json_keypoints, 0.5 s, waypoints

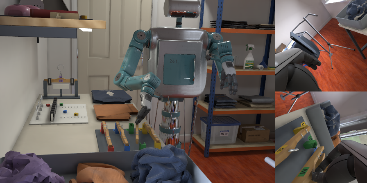R 573 -323 117, 4 -48 -88, 100 -1 5, 0, tips 17 40 124, 16 55 126, 7 44 67. L 545 118 266, 0 0 -100, -100 0 0, 96, tips 15 12 123, 21 -106 124, 4 -106 125. Base. Camera 1902 -547 548, -96 16 -21, 15 99 4
{"right": {"points": [568.7, -264.9, 221.8, 563.1, -322.7, 116.3, 583.1, -322.9, 117.3], "thumb": [16.5, 39.8, 124.1], "index": [16.1, 55.2, 125.8], "middle": [6.8, 43.7, 66.9]}, "left": {"points": [544.8, 118.4, 385.5, 486.8, 118.4, 265.5, 602.8, 118.4, 265.5], "thumb": [15.1, 12.0, 123.1], "index": [21.2, -105.6, 124.2], "middle": [4.1, -106.2, 125.3]}, "base": [0.0, 0.0, 0.000]}

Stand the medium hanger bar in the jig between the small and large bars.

{"right": {"points": [566.3, -268.7, 219.6, 562.1, -326.0, 113.7, 582.6, -324.5, 114.1], "thumb": [16.1, 43.9, 123.0], "index": [17.0, 50.4, 124.3], "middle": [6.8, 43.8, 67.2]}, "left": {"points": [544.9, 118.4, 385.1, 486.9, 118.3, 265.1, 602.9, 118.4, 265.1]}, "base": [-0.1, -0.3, 0.001]}
